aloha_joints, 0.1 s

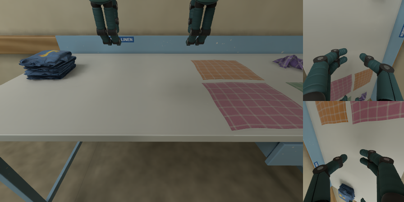R joints 120 44 -116 91 -91 49 74, 598 -109 1000, 47 -2 -88, -88 1 -47, 30, tips 0 -24 146, 12 23 147, -12 23 147. L joints 124 42 -121 91 -87 45 74, 596 98 1000, 47 0 -88, 88 0 47, 30, tips 0 24 145, 12 -23 147, -12 -23 147. Torso joints 484. Base. Head 0 34. Camera 197 0 1057, 83 0 -56, 0 -100 0
[2.162, 0.726, -2.117, 1.582, -1.521, 0.780, 1.292, 0.24, 0.000, 0.024, 0.145, 0.012, -0.023, 0.147, -0.012, -0.023, 0.147, 2.102, 0.767, -2.030, 1.584, -1.588, 0.862, 1.297, 0.24, 0.000, -0.024, 0.146, 0.012, 0.023, 0.147, -0.012, 0.023, 0.147, 0.484, 0.000, 0.000, 0.000, 0.001, 0.599]

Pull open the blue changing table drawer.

[2.161, 0.726, -2.117, 1.581, -1.520, 0.779, 1.290, 0.24, 0.000, 0.024, 0.145, 0.012, -0.024, 0.147, -0.012, -0.024, 0.147, 2.101, 0.765, -2.029, 1.581, -1.587, 0.863, 1.296, 0.24, 0.000, -0.024, 0.146, 0.012, 0.023, 0.147, -0.012, 0.024, 0.147, 0.484, -0.008, -0.035, 0.000, 0.001, 0.597]
